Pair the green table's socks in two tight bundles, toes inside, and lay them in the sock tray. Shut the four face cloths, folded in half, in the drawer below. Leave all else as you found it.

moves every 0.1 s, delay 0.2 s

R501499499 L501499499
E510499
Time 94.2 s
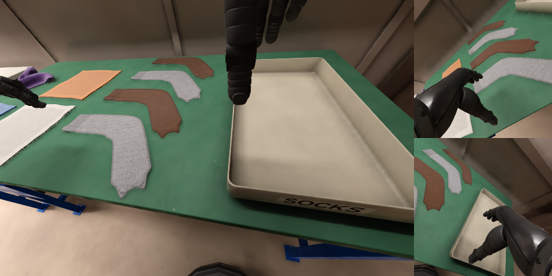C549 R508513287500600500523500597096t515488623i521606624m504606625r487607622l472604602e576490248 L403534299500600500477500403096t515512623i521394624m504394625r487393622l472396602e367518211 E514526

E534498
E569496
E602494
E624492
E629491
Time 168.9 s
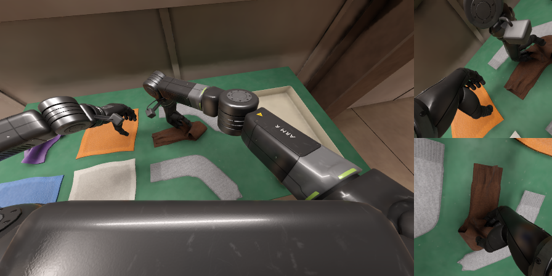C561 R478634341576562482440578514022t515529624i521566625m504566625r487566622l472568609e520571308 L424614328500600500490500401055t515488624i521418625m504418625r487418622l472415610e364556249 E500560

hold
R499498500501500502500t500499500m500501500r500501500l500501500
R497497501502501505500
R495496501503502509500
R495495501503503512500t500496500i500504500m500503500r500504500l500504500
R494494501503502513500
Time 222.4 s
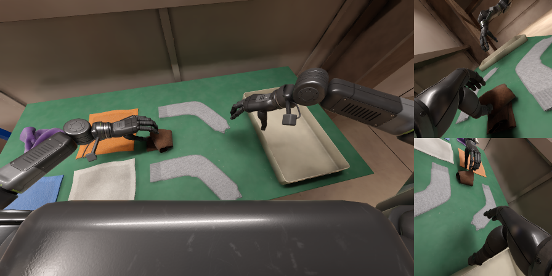C561 R539609328499600500410499545096t515485621i521607624m504609624r488609620l472607600e627559277 L440626324550585517419552472050t515486624i521421626m504421625r487420622l472418609e370582243 E500560

L501489500495501514500
L502489500495501514500
L502490500495500514500
L502492501496500512500
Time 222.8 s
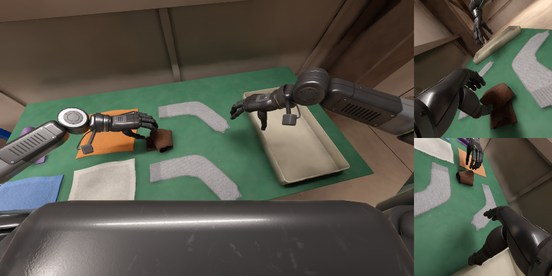C561 R539609328499600500410499545096t515485621i521607624m504609624r488609620l472607600e627559277 L440623324533594511411535470050t515486624i521421625m504421625r487420622l472418609e366573247 E500560

L501494501497500510500
L501496500498500507500
hold
hold
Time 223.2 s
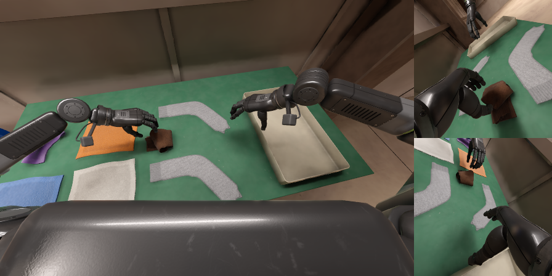C561 R539609328499600500410499545096t515485621i521607624m504609624r487609620l472607600e627559277 L440620324518598506407519469050t515486624i521421625m504421625r487420622l472418609e367571251 E500560

hold
L502500500500501500500t500502500i500498500m500498500r500498500l500498500
L505501501499502500500t500508500i500492500m500492500r500492500l500492500
L508503502499503501500t500513500i500487500m500487500r500487500l500488498
L509505503500504501500t500516500i500484500m500484500r500485500l500487496
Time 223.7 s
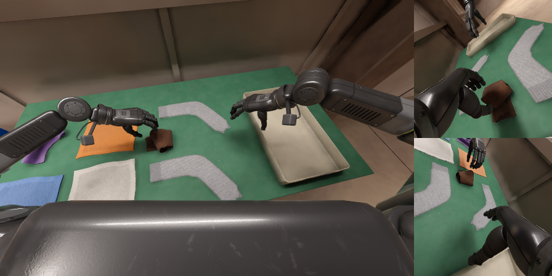C561 R539609328499600500410499545096t515485621i521607624m504609624r487609620l472607600e627560277 L440620324516598506407517469051t515486624i521421625m504420625r487420622l472418609e367571252 E500560

L509506503500504501500t500516500i500483499m500483500r500485500l500488495
L509506502500504501500t500514499i500487499m500486500r500486500l500490495
L508506501500504501500r500492499
L507506502500505501500r500496499
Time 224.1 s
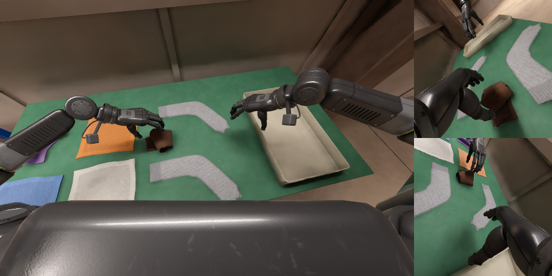C561 R539609328499600500410499545096t515485621i521607624m504609624r487609620l472607600e627560277 L443622325516599504405516473088t515504624i521401626m504402626r487402622l472402606e369576255 E500560

L506507501499505501500
L505508501499504501500
L503508500500503501500
L501508500
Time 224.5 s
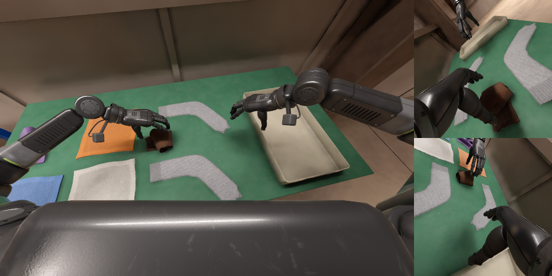C561 R539609328499600500410499545096t515485621i521607624m504609624r487609620l472607600e627560277 L446625325515599503403515479096t515512623i521396625m504394626r487393621l472396602e371580259 E500560

L500508500
L500508500
L500509500
L500510499
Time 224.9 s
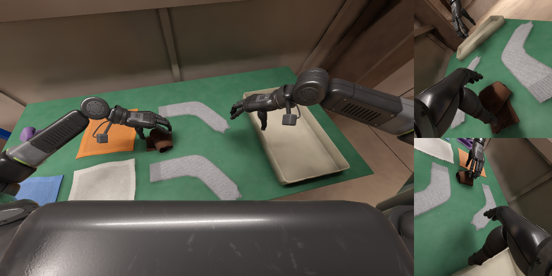C561 R539609328499600500410499545096t515485621i521607624m504609624r487609620l472607600e627559277 L446628325514599502403514481096t515512623i521396625m504394626r487393621l472396602e372582259 E500560

L500510499
L500510500
L500509500
L500510500
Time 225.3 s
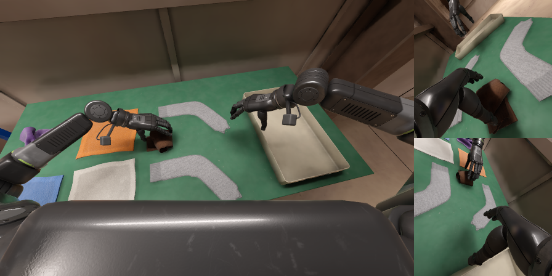C561 R539609328499600500410499545096t515485621i521607624m504609624r487609620l472607600e627560277 L446632325514599502403514481096t515512623i521396625m504394626r487393621l472396602e373584259 E500560

L500509500
L500509500
L501509500
L501509499
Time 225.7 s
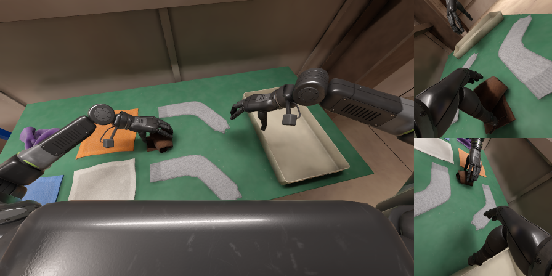C561 R539609328499600500410499545096t515485621i521607624m504609624r487609620l472607600e627560277 L446636325514599502403514481096t515512623i521396625m504394626r487393621l472396602e374585259 E500560

L501508499
L500506500
L500503500
hold
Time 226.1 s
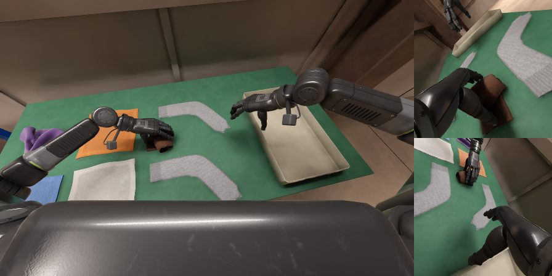C561 R539609328499600500410499545096t515485621i521607624m504609624r487609620l472607600e627560277 L446640325514599502403514481096t515512623i521396625m504394626r487393621l472396602e374587258 E500560

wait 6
Lt501500500
hold
Lt500496501i500501500m500501500r500502500l500501500
L498499500m500504500r500504500l500502501
L496498499500501499500t500495502m500501500r500502500l500499500
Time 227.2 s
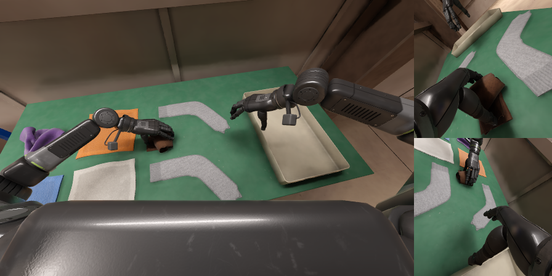C561 R539609328499600500410499545096t515485621i521607624m504609624r487609620l472607600e627560277 L446641325514599502403514481096t515512623i521396625m504394626r487393621l472396602e375587258 E500560

L494498499501501498500i500500499m500504500r500504500l500502501
L495498499501500497500t500494501i500497499m501500500r500504500l500504502
L496499499501500497500t499500500i500494499r500501500l500501501
L497499499501500497500t500497500i500498499m500504500r500504500l500501501
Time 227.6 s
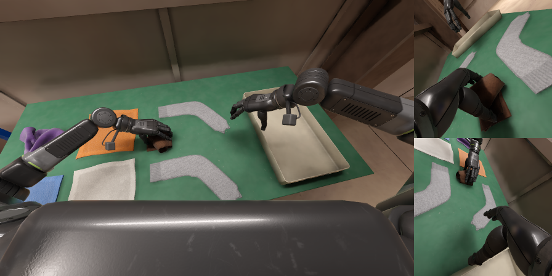C561 R539609328499600500410499545096t515485621i521607624m504609624r487609620l472607600e627560277 L445640325515599503403515482092t515507625i521403627m504397626r487398621l472400604e374586258 E500560

L497499499501500497500t500497500r500505500l500501501
L496499499500500496500i500505500m500504500r500505500l500503501
L496499499500500496500t500497500m500504500r500504500l500503501e497496497
L496499499501500496500t500497500i500503500m500505500r500503500l500501501
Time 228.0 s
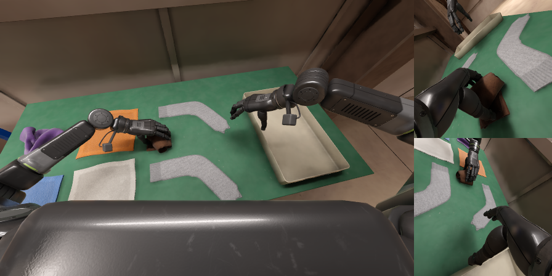C561 R539609328499600500410499545096t515485621i521607624m504609624r487609620l472607600e627560277 L444640325519598504404520482087t515503625i521401626m504401625r487403621l473403606e373586256 E500560

L496498499501500496500i500504500r500504500l499500500
L496498499501500495500t500498500m500505500r500504500l499500500
L496499499501500495500t500498500i500504500m500505500r500504500l500502501
L496499499501500495500t500498500i500504500m500505500r500503500l500503501
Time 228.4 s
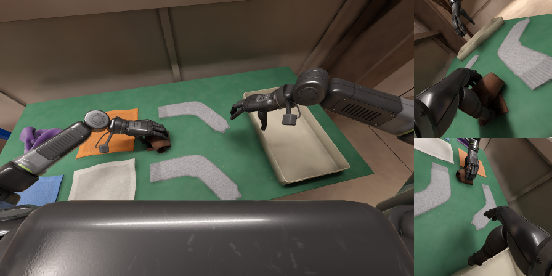C561 R539609328499600500410499545096t515485621i521607624m504609624r487609620l472607600e627559277 L442639325525597505405525482078t515499625i521406626m504406625r488408621l472407608e372585255 E500560

L496499499501500495500t500498500i500504500m500505500r500503500l500504501
L496499499501500495500t500498500i500504500m500505500r500504500l500503501
L496499499501500494500i500504500m500505500r500504500l500503500
L496499499501500494500t500497500i500504500m500504500r500504500l500503500
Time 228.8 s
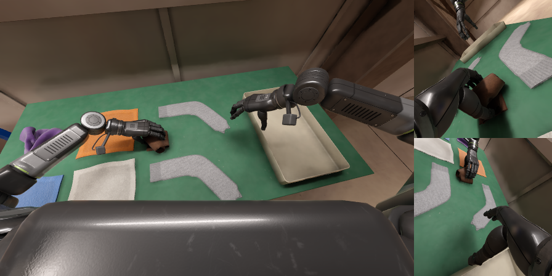C561 R539609328499600500410499545096t515485621i521607624m504609624r487609620l472607600e627559277 L441639324531595506407532483070t515497625i521411626m504412626r488412621l472411609e372585253 E500560

L496499499501500493500t500493500i500504500m500504500r500503500l500503500
L495499499501500493500t500498500i500504500
L496499499501500494500t500498500
Lt500498500
